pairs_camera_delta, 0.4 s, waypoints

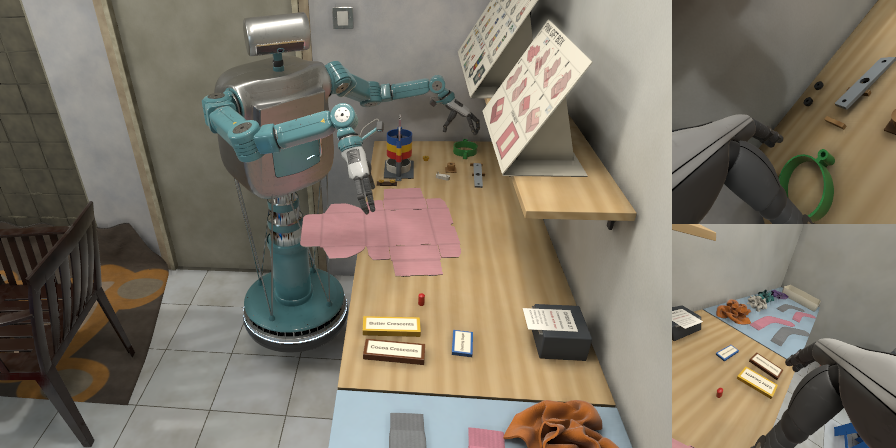R 94 -71 1418, 34 82 46, -10 52 -85, 96, tips 15 -17 120, 21 110 123, 4 111 122. L 526 -391 2251, 8 84 53, -94 -11 32, 96, tips 15 18 119, 21 -108 123, 4 -112 122. Base. Camera 988, -5 -85 -53

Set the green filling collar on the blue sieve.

R: position x=+0 y=+0 z=+0 thumb thumb_x=+0 thumb_y=+0 thumb_z=+0 index index_x=+0 index_y=+1 index_z=-2 middle middle_x=+0 middle_y=+0 middle_z=+0 | L: position x=+30 y=+12 z=+23 rotation rx=-1.2 ry=-7.5 rz=-3.4 grip=-1 thumb thumb_x=+0 thumb_y=+0 thumb_z=+0 index index_x=+0 index_y=-4 index_z=-2 middle middle_x=+0 middle_y=+0 middle_z=+0
